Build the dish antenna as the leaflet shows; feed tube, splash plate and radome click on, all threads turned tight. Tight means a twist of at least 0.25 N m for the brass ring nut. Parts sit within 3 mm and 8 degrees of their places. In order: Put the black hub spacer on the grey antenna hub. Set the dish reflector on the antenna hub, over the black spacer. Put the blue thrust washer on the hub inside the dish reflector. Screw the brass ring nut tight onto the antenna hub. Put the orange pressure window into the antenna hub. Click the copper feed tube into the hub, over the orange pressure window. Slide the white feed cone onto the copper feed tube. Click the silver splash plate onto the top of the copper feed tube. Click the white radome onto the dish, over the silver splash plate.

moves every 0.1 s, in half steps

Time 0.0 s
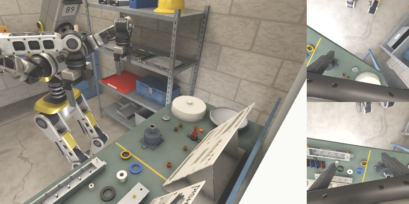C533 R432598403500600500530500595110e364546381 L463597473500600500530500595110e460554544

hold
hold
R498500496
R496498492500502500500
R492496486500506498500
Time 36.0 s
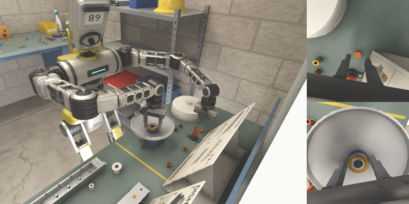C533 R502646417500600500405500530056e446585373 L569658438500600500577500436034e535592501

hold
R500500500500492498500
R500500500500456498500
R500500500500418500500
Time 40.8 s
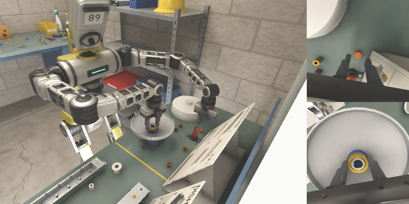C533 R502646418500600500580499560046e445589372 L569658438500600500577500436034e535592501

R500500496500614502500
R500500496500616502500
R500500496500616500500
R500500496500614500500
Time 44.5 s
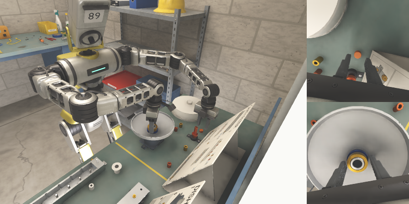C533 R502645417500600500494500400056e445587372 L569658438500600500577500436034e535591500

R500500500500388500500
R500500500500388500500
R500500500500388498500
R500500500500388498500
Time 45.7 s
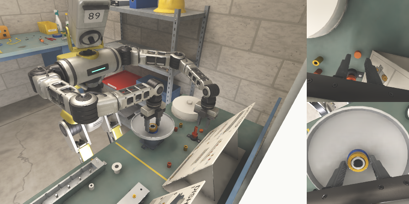C533 R502645417500600500566500575056e445588372 L569658438500600500577500436034e535591500

R500500500500388500500
R500500500500388500500
R500500500500388500500
R500500500500394500500
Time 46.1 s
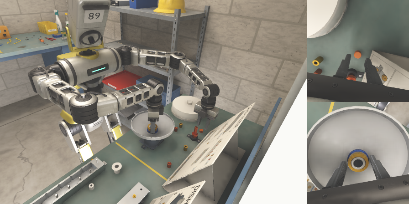C533 R502645417500600500490500599056e445588372 L569658438500600500577500436034e535591500

R500500500500434500500
R500500500500476500500
hold
hold
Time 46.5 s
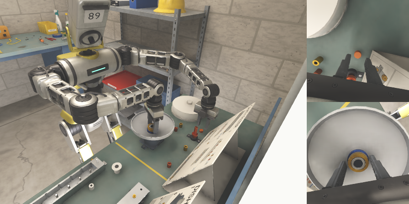C533 R502645417500600501461500592056e445588372 L569658438500600500577500436034e535591500

R500500500500500500460
R500500500500500500460
R500500500500500500460
R500500498498500500490
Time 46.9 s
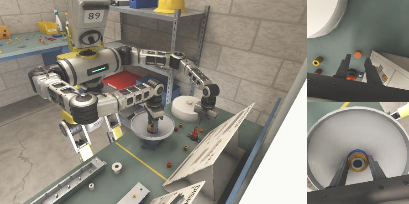C533 R502645418500600501461499592047e445588372 L569658438500600500577500436034e535591500

R500500498498508500490
R500500498500546500490
R500500498500588500500
R500500498500610500500
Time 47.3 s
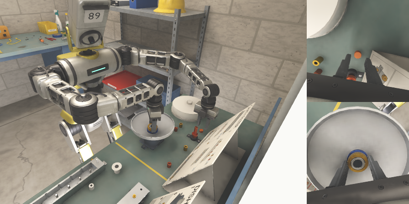C533 R502645418500600501482499598047e445588372 L569658438500600500577500436034e535591500

R500500498500614500500
R500500498500614500500
R500500498500614500500
R500500498500614500500
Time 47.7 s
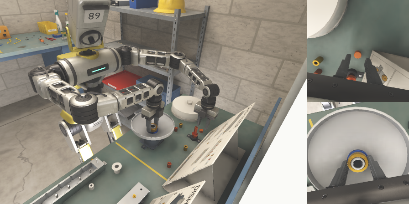C533 R502645418500600500568499573047e445588372 L569658438500600500577500436034e535591500

R500500498500614500500
R500500498500614502500
R500500498500614502500
R500500498500614502500
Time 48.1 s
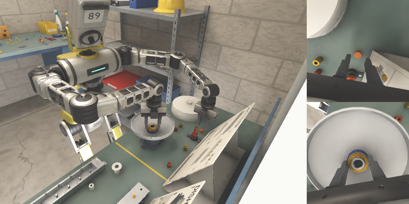C533 R502646418501600500600499499047e445588373 L568658438500600500577500436034e535591500

R500500498500614502500
R500500498500614502500
R500500498502614502500
R500500498502614500500e500492500
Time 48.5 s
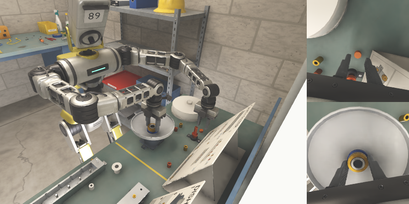C533 R502646418501600500566500425047e445588373 L569658438500600500577500436034e535591500

R500500498502614500500
R500498498502614502500
R500498498502612502500
R500498498502614500500
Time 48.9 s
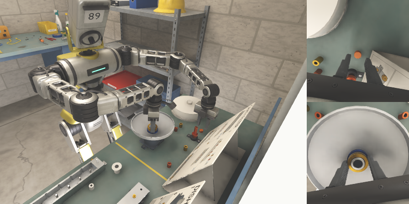C533 R502646418500600500490500400047e446587373 L569658438500600500577500436034e535591500

R500498498502614500500
R500498498502614500500
R500498498502614500500
R500498498502614500500
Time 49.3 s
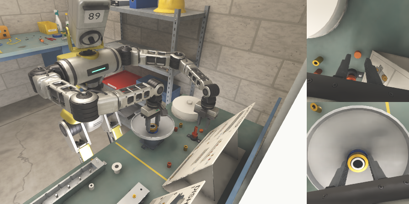C533 R502646418500600500427500432047e446587373 L569658438500600500577500436034e535591500

R500498498502614498500
R500498498500614498500
R500498498500606498500
R500498498500568498500
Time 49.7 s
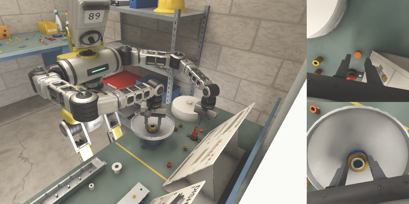C533 R502646418500600500401500517047e446586373 L569658438500600500577500436034e535591500

R500498498500526498500
hold
hold
R500498498500500498510
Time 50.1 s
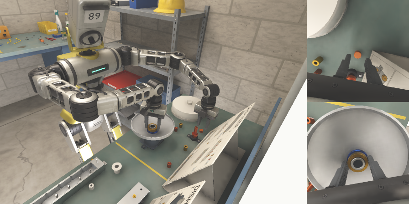C533 R502646418500600500404500528047e446586373 L569658438500600500577500436034e535591500

R500498498500500498509
hold
hold
R500500502500492500500
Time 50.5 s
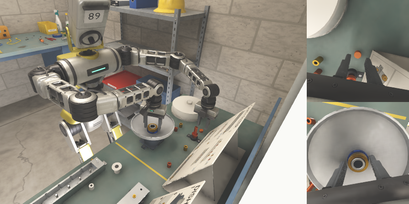C533 R502645417500600500404500528056e445586372 L569658438500600500577500436034e535591500

R500500502500458500500
R500500500500420500500
R500500500500400500500
R500500500500396500500
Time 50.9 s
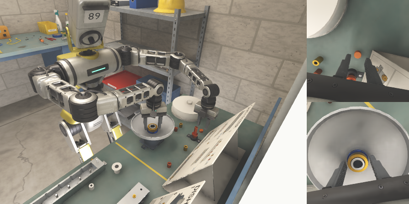C533 R502645417500600501404500470056e445586372 L569658438500600500577500436034e535591500

R500500500500396500500
R500500500500396500500
R500500500500396498500
R500500500500396498500
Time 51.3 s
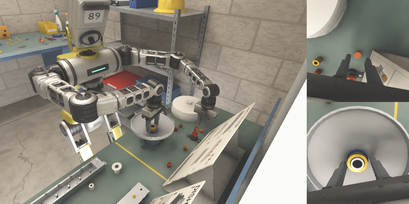C533 R502646417500600501452501412056e445587372 L569658438500600500577500436034e535591500

R500500500500398500500
R500500500500398500500
R500500502500396500500
R500500500500396498500
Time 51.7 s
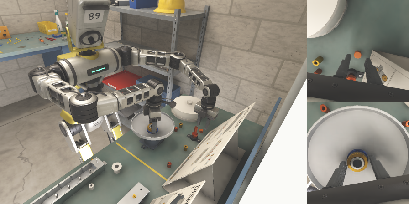C533 R502646418500600501525501403056e445587372 L569658438500600500577500436034e535591500

R500500500500396498500
R500500500500396500500
R500500500498396500500
R500500500498398500500
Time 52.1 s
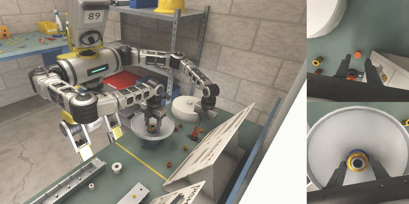C533 R502646418500600500585500448056e445588372 L569658438500600500577500436034e535591500

R500500500500398500500
R500500500500404500500
R500500500500438500500
hold
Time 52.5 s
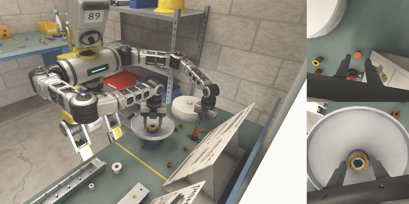C533 R502645418500600500600500499056e445588373 L569658438500600500577500436034e535591500

R500500500500496500500
hold
hold
R500500498500502500460
R500500498500500500460
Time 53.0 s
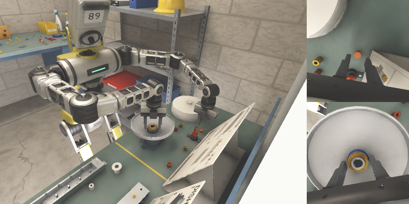C533 R502645418500600500600500501047e445588373 L569658438500600500577500436034e535591500

R500500500500500500460
R500500500500500500490
R500500500500508500490 L500502500
R500500500500544500490 L500516500
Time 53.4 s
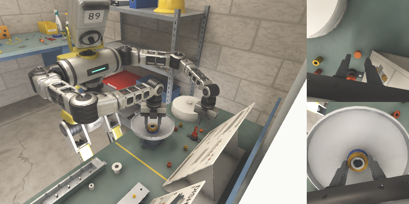C533 R502645418500600500600500499047e445588373 L569659438500600500577500436034e535591500

R500500500500584500500 L500530500
R500500500500602500500 L500534500
R500500500500606500500 L500528500
R500500500500606500500 L500516500
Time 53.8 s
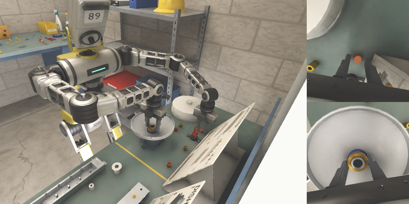C533 R502646418500600500583500444047e445588373 L568664438500600500577500436034e535594500

R500500500502606500500
R500500498502608500500
R500500498502608500500
R502500498502608500500
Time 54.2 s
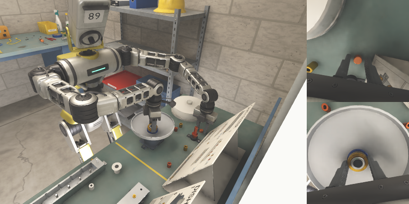C533 R502646418501600500509500400047e445588372 L569665438500600500577500436034e534594500

R502500498502606500500e500494500
R502500498502606500500
R502498498502608500500
R502498498502608500500
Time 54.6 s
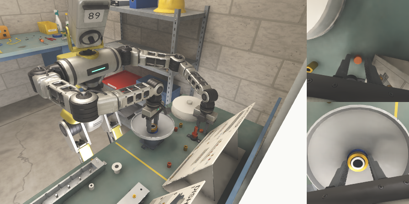C533 R502646418500600500436500423047e446587373 L569665438500600500577500436034e534594500

R500498498502608500500
R500498498502608500500
R500498498500604500500
R500500498500580500500
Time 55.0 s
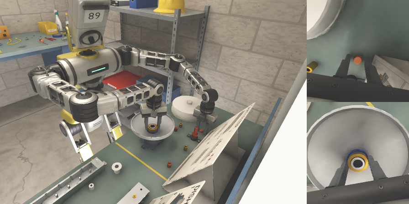C533 R502646418500600500401500486048e446586373 L569665438500600500577500436034e534594500

R500500498500552500500
R500500500500524500500
hold
hold
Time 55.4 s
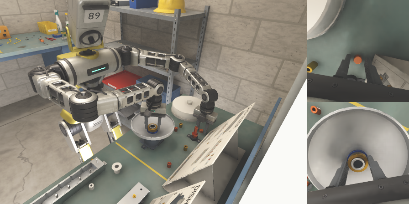C533 R502646417500600500400500507046e445586373 L569665438500600500577500436034e534594499

R500500500500506500513 L500500500500500500466
hold
hold
hold
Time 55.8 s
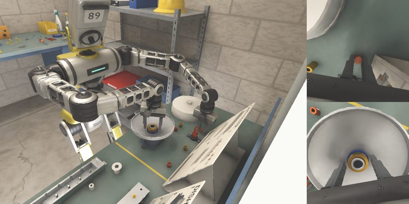C533 R502646417500600500400500510059e445586373 L569665438500600500577500436018e534594499

R500496500
R498474498 L500498500
R494450494 L500492500
R475438475 L498472500
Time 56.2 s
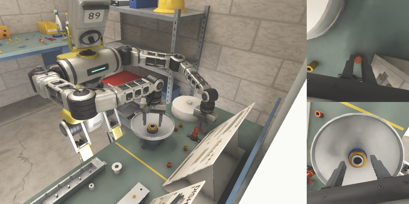C533 R501640417500600500401500510059e445584372 L569665438500600500577500436018e535594500

R454440454 L494450498
R440456436 L480426493
R433474428 L462416487
R431488424 L445418484
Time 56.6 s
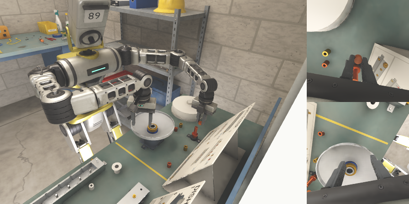C533 R488630403501600500401501510059e432579361 L563648436501600500577499436018e535588502

R429496424 L433426480e498462508
R429504426 L421438477e498464500
R429506426 L413450473
R429510424 L409460471
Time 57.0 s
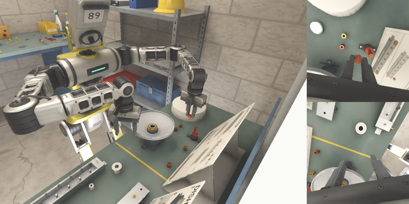C533 R473631387501600500401501510059e413580351 L546636431501600500577499436018e534581503

R429512424 L407468469
R431514424 L405476469
R431514426 L403484469e495482468
R431518426 L403490469
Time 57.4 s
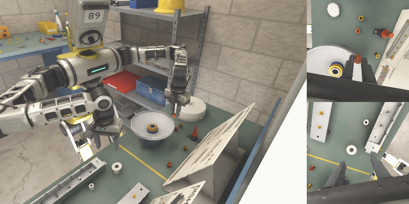C533 R458634371500600500401500510059e392583346 L525631425501600500577500436018e534578497

R433518428 L401498469
R444516440 L403510469
R458512457 L409522471
R479508479 L433532478
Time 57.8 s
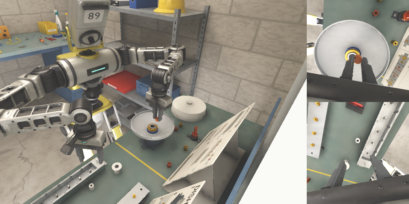C533 R447637359500600500401500510059e376586347 L505634418500600500577500436018e532577487

R494502492 L460536487
L482526495
hold
hold
hold
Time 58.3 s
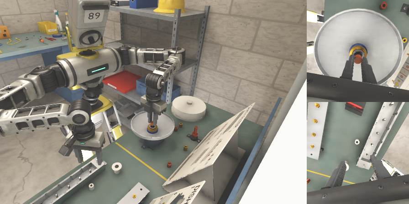C533 R447637359500600500401500510059e375586347 L501638417500600500577500436018e531579483

L502506500
L504512502e500496502
L502518502e500500500
L500518500
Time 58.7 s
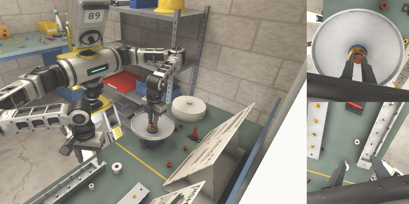C533 R447637359500600500401500510059e376586347 L502640418500600500577500436018e531579483

L500514500
hold
hold
hold
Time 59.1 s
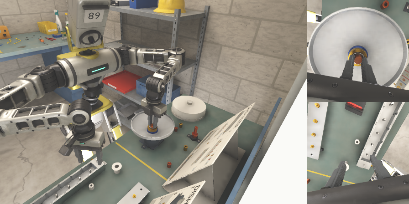C533 R447637359500600500401500510059e376586347 L502642418500600500577500436018e531580483

L500498500498500500516
hold
L500500500
hold
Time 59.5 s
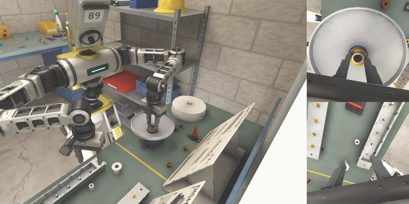C533 R447637359500600500401500510059e376586347 L502642418500600499577500436034e531580484

L502488500
L504464500
L522446503
L548444508
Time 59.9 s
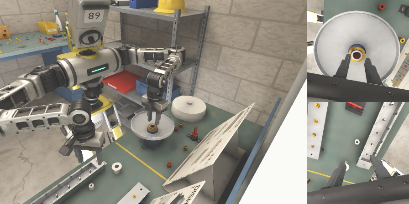C533 R447637359500600500401500510059e376586347 L504635418500600499577499436034e531578485

L575458513
L589480515
L595502517
L597516517
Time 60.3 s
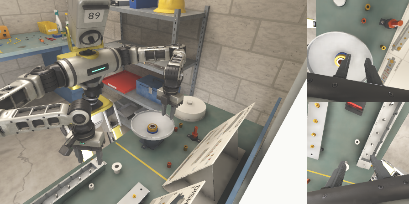C533 R447637359500600500401500510059e376586347 L521630421500600499577500436034e533577492

L597524515e505512520
L593530515e503508516
Re498496500 L591532515
L591532515
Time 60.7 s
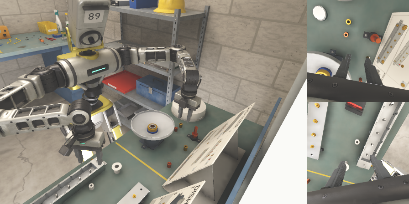C533 R447637359500600500401500510059e376586347 L542636424500600499577500436034e534580496

L581532513
L562528510
L538518507
L516508503
